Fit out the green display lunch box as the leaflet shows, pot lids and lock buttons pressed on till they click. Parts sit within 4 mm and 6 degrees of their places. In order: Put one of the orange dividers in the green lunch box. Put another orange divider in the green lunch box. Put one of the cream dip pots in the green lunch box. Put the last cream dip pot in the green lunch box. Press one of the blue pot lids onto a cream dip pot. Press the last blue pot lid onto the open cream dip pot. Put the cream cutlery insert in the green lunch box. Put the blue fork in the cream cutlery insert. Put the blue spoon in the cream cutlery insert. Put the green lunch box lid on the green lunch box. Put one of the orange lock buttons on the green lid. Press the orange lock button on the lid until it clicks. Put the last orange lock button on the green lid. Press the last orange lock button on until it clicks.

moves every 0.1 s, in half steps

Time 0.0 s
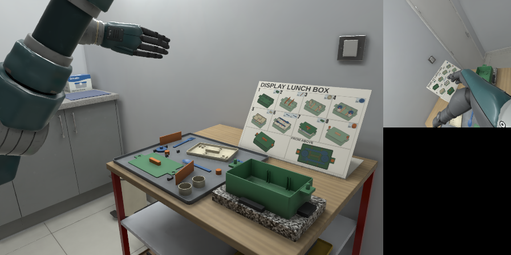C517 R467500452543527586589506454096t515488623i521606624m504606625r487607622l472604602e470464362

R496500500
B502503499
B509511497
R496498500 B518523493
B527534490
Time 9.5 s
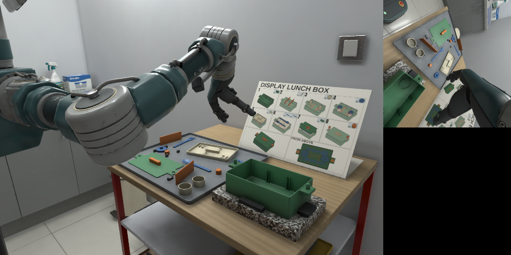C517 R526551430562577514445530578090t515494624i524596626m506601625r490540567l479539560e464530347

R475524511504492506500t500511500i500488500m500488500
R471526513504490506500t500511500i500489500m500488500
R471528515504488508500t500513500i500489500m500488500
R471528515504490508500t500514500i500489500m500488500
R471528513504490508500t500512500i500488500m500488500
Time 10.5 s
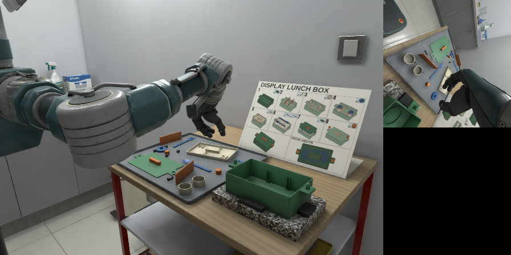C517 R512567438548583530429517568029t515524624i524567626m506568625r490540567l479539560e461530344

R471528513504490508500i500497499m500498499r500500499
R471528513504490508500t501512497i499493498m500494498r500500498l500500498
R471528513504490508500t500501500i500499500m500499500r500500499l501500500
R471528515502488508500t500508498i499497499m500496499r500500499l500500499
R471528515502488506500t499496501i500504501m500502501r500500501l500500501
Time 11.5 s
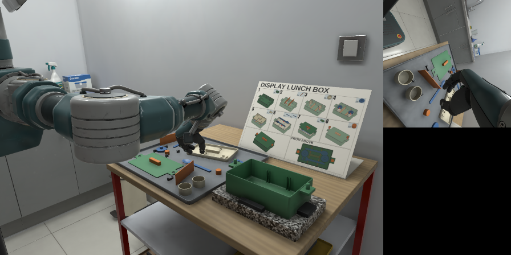C517 R496583446528586542416501554024t515528624i523566625m506566625r490540566l478539560e464530346

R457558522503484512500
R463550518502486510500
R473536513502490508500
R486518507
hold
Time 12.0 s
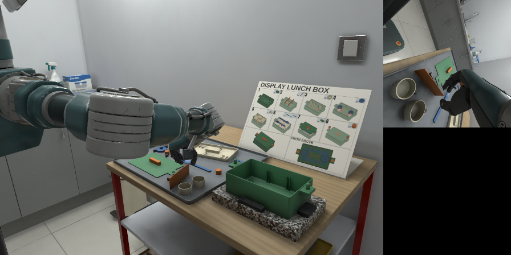C517 R490593450518587546411494546024t515528624i523566625m506566625r490540566l478539560e467531351

hold
hold
R492496494
R487494485
R479492473500498500500
R474490465
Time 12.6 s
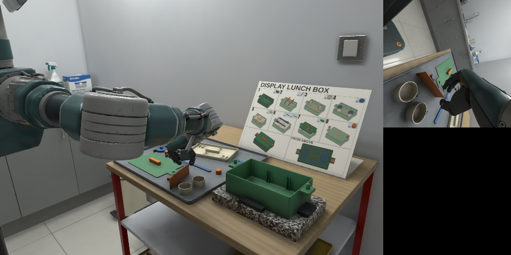C517 R488593447518587546411494546024t515528624i523566625m506566625r490540566l478539560e465530348

R477492469
R483494479
R490498490
hold
hold
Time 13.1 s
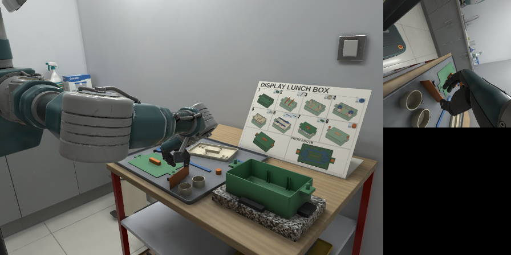C517 R484592443518587547411494545024t515528624i523566625m506566625r490540566l478539560e461529344

hold
R496508504
R494518508
R493532514
R491542516
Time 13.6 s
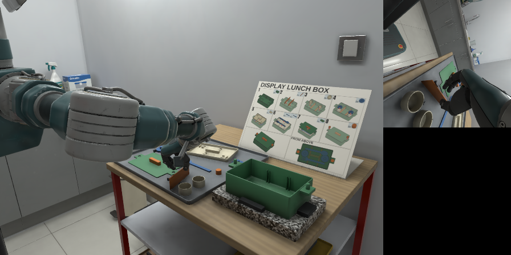C517 R484596445518587547411494545024t515528624i523566625m506566625r490540566l478539560e462529345

R493542512
R496532506500500500500
R496522502
R498512500
R498504500
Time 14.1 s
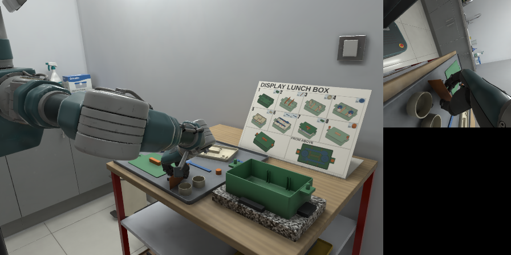C517 R483603446518587546411494545024t515528624i523566625m506566625r490540566l478539560e465530348

hold
R496500500
Rt500504500i500495500m500495500
hold
Rt500504500i500495500m500495500
Rt500504500i500495500m500495500
Ri500495500m500495500
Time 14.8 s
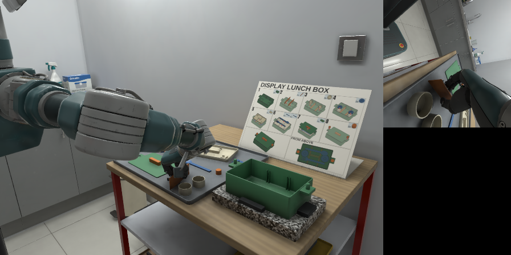C517 R483603446518587546411494545013t515532624i523561625m506560625r490540566l478539560e465530348

Rt500503500i500495500m500495500
Rt500503500i500494500m500495500
Rt500504500i500495500m500495500
Ri500494500m500495500
Rt500504501
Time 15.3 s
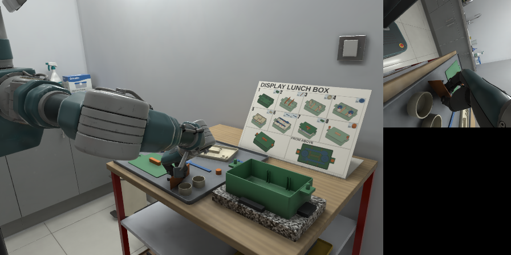C517 R483603446518587546411494545001t515536624i524553626m507553626r490540566l478539560e465530348

Rt500501499i500498499m500499499
Rt501506498i499497498m499498498r500500499l500500499
Rt501510495i499496497m499496497r500500497l501500497
Rt502513496i499499499
Rt502513496i499497498m500494498r500500497
